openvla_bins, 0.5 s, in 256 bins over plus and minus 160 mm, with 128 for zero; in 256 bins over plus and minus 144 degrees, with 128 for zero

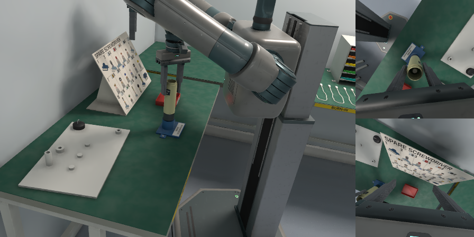R -201 -386 1413, -8 87 49, -7 -50 87, 128. L -28 -113 1259, -8 87 49, -85 20 -49, 55. Camera 701, 8 -87 -49

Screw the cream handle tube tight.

128 128 128 128 128 128 255 128 128 128 131 95 109 110
